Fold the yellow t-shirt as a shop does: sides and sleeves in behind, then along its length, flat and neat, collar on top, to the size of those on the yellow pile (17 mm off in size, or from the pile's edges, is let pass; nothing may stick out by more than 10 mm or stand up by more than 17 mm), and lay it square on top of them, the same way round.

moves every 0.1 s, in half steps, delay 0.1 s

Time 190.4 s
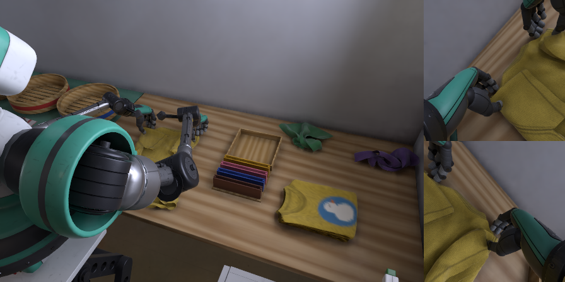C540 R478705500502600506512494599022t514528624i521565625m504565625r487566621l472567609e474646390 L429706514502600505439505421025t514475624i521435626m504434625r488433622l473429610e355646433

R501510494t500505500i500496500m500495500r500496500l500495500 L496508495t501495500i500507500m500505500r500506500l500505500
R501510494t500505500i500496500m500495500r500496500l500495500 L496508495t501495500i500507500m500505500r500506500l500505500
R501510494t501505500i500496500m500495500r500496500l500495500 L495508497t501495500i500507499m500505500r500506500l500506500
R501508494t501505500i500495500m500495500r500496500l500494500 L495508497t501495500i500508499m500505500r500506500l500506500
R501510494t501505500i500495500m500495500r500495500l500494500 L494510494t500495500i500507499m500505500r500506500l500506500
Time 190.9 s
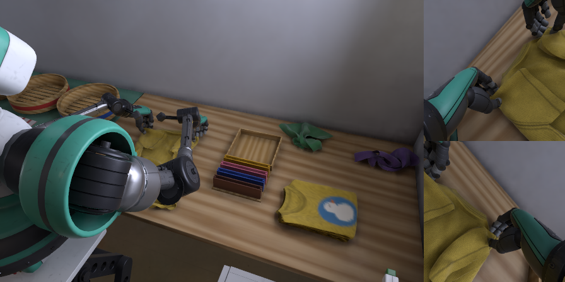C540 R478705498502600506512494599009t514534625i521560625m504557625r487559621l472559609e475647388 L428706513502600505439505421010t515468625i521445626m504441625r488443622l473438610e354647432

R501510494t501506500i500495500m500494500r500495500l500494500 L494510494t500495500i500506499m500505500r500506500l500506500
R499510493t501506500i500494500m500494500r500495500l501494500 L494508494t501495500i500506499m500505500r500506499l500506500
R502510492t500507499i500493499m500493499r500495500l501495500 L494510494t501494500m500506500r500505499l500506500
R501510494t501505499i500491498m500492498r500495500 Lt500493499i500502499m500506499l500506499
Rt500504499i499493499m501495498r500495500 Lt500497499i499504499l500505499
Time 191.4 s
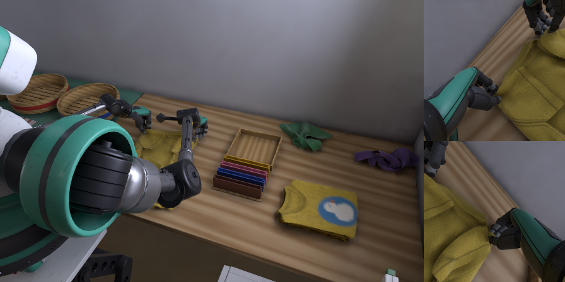C540 R478705497502600506512494599001t515538625i522556627m503553628r487552622l473550610e475648386 L427706512503600505440506421001t515464625i522447626m504447627r488452621l472447610e352648431

Rt502517494i499490496m501492496r500496500 Lt502483495i498512496m500506497
Rt503530487i498483493m502489494 Lt503471488i498519493m501509495
Rt505539480i498478490m502486492 Lt505462481i498524489m501512493
hold
Ri497480490 Li501524489
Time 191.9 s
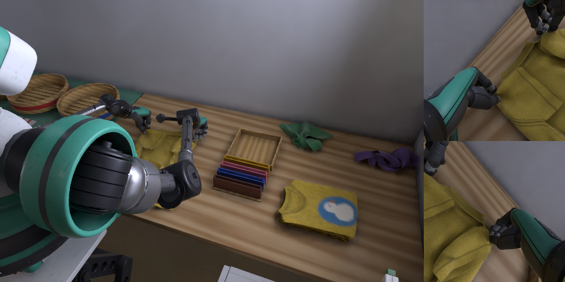C540 R478705497502600506512494599000t514540625i521553626m503552627r487547622l473549609e475648386 L427706512503600505440506421000t514462625i519447626m504448626r488453621l472451609e352648431

Ri499479490
Lt505462481
hold
Lm501513493
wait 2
Li497525488
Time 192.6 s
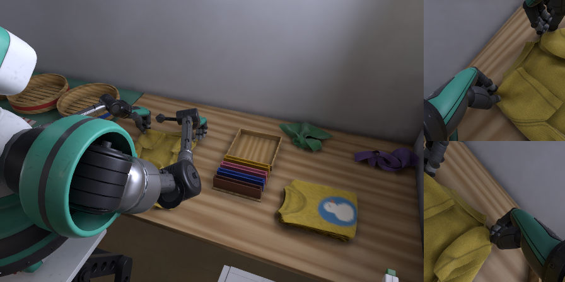C540 R478705497502600506512494599000t514541625i521553626m501552627r487547622l473549609e475649386 L427706512503600505440506421000t514461625i522447626m501448626r488453621l472451609e352648431

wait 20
Lm504512494
hold
hold
hold
hold
hold
hold
hold
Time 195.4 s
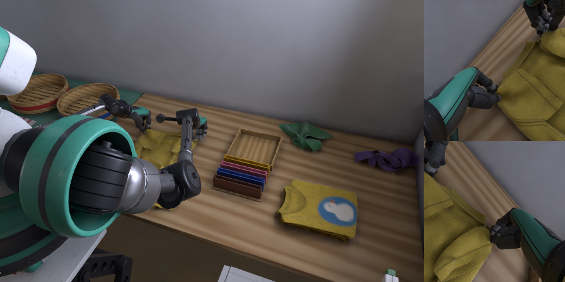C540 R478705497502600506512494599000t514541625i521553626m501552627r487547622l473549609e475649386 L427706512502600505440506421000t516461625i522447626m507448627r488453621l472451609e351648431

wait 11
R503496495498490499500 L497494498499490502500
R504480493498482499500 L496476495499480502500
R503466490500486500500 L496460495503486499500
R500454488 L493452492504498500500
R497448485503500499500 L490448490504504500500
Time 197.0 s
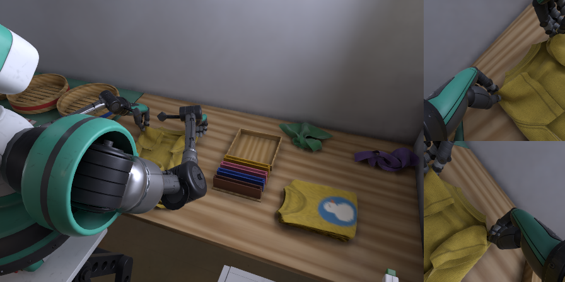C540 R478701495502600506503494600000t514541625i521553626m501551627r487547622l473549609e478649384 L426701511502600506447506416000t515461625i522447626m507448627r488453621l472451609e350650430

R496442482504500497500 L491444488503506499500
R496442479504498497500 L489442487503506499500
R496440475504498497500 L489440482504508500500
R496438470504496497500 L487438479505510498500
R494436467504496497500 L486436476505512498500
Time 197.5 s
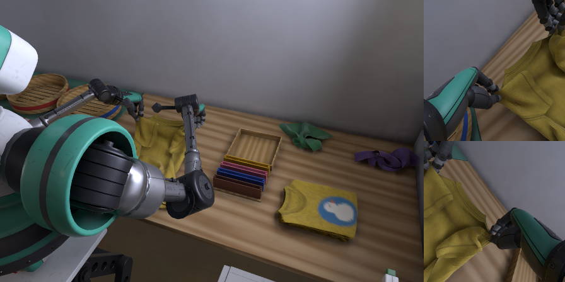C540 R477685490504599510502490599000t514541625i521553626m501551627r487547622l473549609e483650378 L423685507503599510442510419000t516461625i522447626m507448627r488453621l472451609e343649430

R493434464504496497500 L485434473504512500500
R491434463503494499500 L484436471503512499500
R491436463503494499500 L483436470503514499500
R492438461504494497500 L483438470504512500500
R490438460502494497500 L483438470503512502500
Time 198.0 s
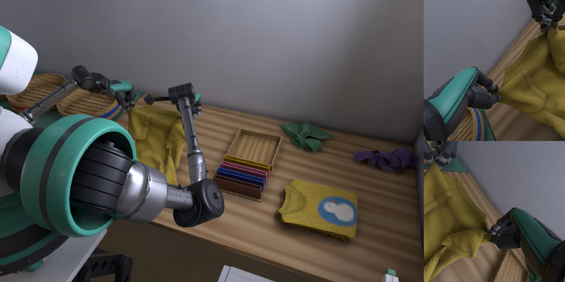C540 R475667480506599514497486599000t514541625i521553626m502551627r487547622l473549609e489651372 L420668500505599515433514427000t516461625i522447626m507448627r488453621l472451609e334648430

R489440462501494498500 L484442468502512501500
R489442462501494498500 L484442468503510499500
R489446462501494498500 L484446468502510501500
R491448463501496498500 L483450470502510501500
R490452465501496498500 L484452471502508501500
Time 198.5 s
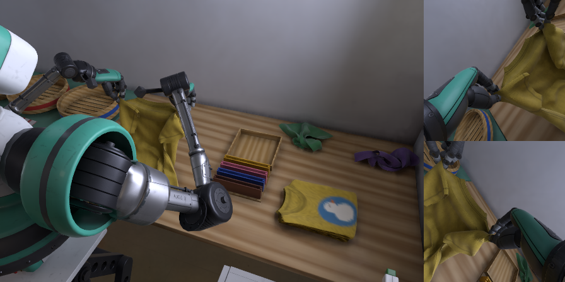C540 R472652470507598517491484598000t514541625i521553626m502551626r487547622l473549609e493650368 L416652492507598517426516434000t516461625i522447626m507448627r488453621l472451609e327644431

R491456467501494498500 L486456472502508501500
R491458467501494498500 L486458472502508501500
R492464470499496497500 L487464474502506501500
R491470475 L488470477502504501500
R495480484501498498500 L492480486
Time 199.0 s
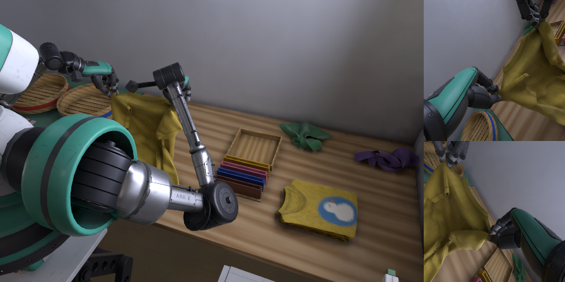C540 R469642462508598518487483598000t514542625i521553626m502550626r487547622l473549609e496648367 L413642485507598519422517440000t516461625i522447626m507448627r488453621l472451609e323642432

hold
hold
hold
hold
hold
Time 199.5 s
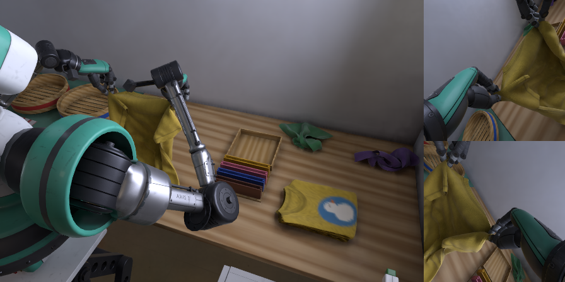C540 R469640460508598519486483597000t514542625i521553626m502550626r487547622l473549609e497648367 L412640483507598519422517440000t516461625i522447626m507448627r488453621l472451609e323641432

hold
hold
hold
hold
hold
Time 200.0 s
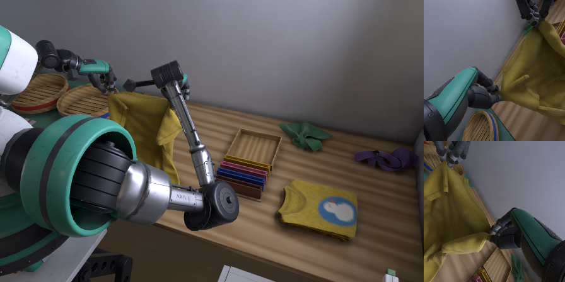C540 R469640460508598519486483597000t514542625i521553626m502550626r487547622l473549609e497648367 L412640483507598519422517440000t516461625i522447626m507448627r488453621l472451609e323641432

hold
hold
hold
hold
hold
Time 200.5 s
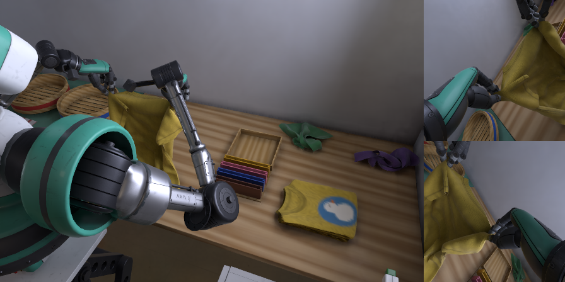C540 R469640460508598519486483597000t514542625i521553626m502550626r487547622l473549609e497648367 L412640483507598519422517440000t516461625i522447626m507448627r488453621l472451609e323641432

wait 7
R495488488500498500500 L493490487500504500500
R489478475500494500500 L489478475502508501500
R486468464501492498500 L486468464502508501500e480484503
R485464462500490496500 L483464461502508501500e482484504
R482458458499490497500 L482458458503510502500
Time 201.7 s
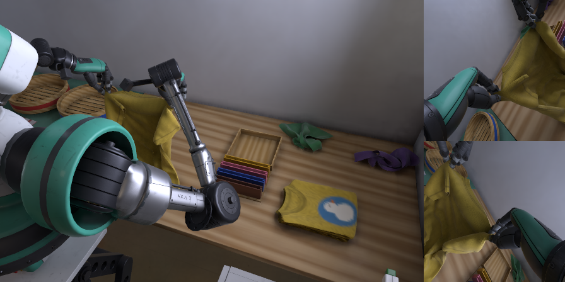C540 R467636456508598519482482597000t514542625i521553626m502550626r487547622l473549609e498647366 L410637479508598519420518443000t516461625i522447626m507448627r488453621l472451609e320639432

R482454458499490497500 L483456456503512504500
R483448456501490498500 L482450455501512503500
R482446455502490497500 L482448455502510501500
R482444455500490496500e517470519 L482444455503510502500
R482442455499490497500e532452516 L481442457503510502500
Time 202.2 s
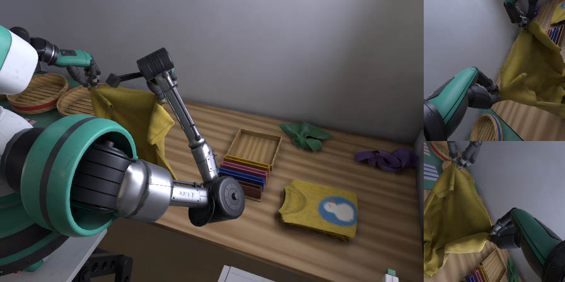C540 R462624445509597521473482594000t514542625i521553626m502550626r487547622l473549609e500644368 L406624467509597521414518452000t516461625i522447626m507448627r488453621l472451609e317635434

R484440459499490497500e544438511 L481442460501510503500
R485442462501492498500e546430508 L483442461501508503500
R486440464501492498500e543428506 L486442464503508502500e507464525
R486442467501494498500e537426504 L486444467503506502500e490448522
R487444470501494498500e529432505 L487446470502506501500e480438519
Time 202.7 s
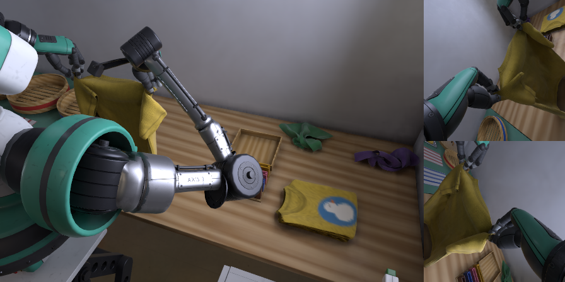C540 R457609434510597523465482592000t514542625i521553626m502550626r487547622l473549609e510628371 L402609457509597524411519459000t516461625i522447626m507448627r488453621l472451609e318628439

R490448474501494498500e523438504 L487450474e482444515
R491456479e518444501 L488456480500504500500e495456513
R493462484500498500500e515450497 L493464484502504501500e495462509
R498476492e509470496 L496478491e495476504
Le497490501
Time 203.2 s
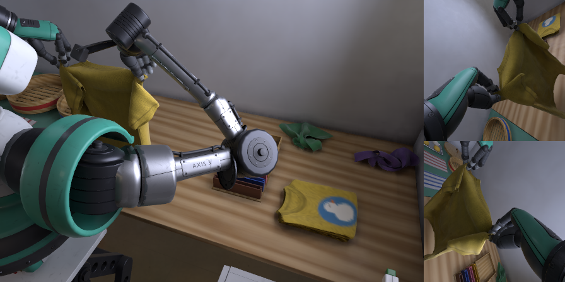C540 R455595428511596525461481590000t514542625i521553626m502550626r487547622l473549609e516611371 L399596450510596526409519463000t516461625i522447626m507448627r488453621l472451609e315614443

hold
hold
hold
hold
hold
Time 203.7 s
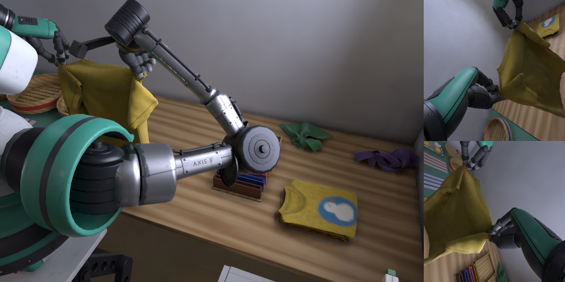C540 R455595428511596524461482590000t514542625i521553626m502550626r487547622l473549609e516611371 L399595450510596525409519463000t516461625i522447626m507448627r488453621l472451609e315614443

hold
hold
hold
hold
hold
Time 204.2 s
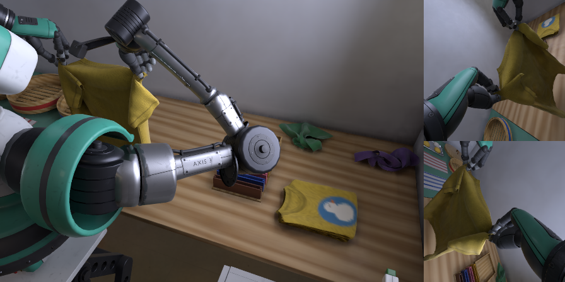C540 R455595428511596525461481590000t514542625i521553626m502550626r487547622l473549609e516611371 L399595450510596525409519463000t516461625i522447626m507448627r488453621l472451609e315614443

hold
hold
hold
hold
hold
